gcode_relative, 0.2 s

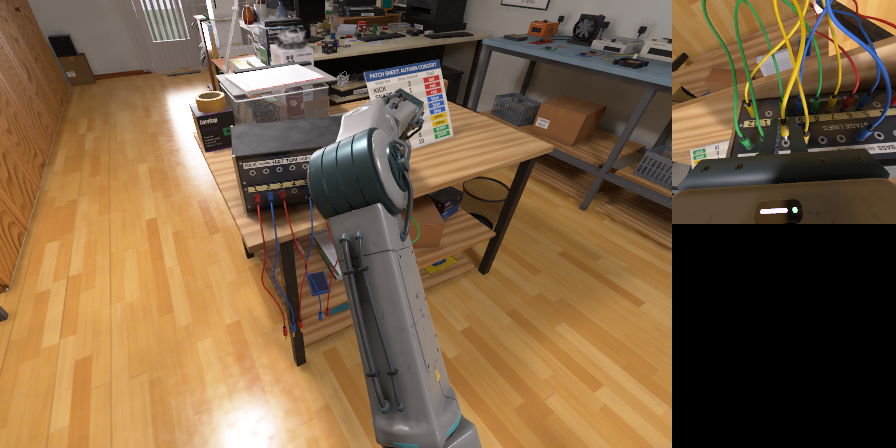R 743 -112 882, 51 4 -86, -7 100 1, 13. Base. Head -11 39. Camera 8 134 1315, 76 -15 -63, -19 -98 0

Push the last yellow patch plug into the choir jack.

G91 G1 X3.8 Y0.3 Z-1.5 A-0.1 B-0.5 C0.0 S0.0
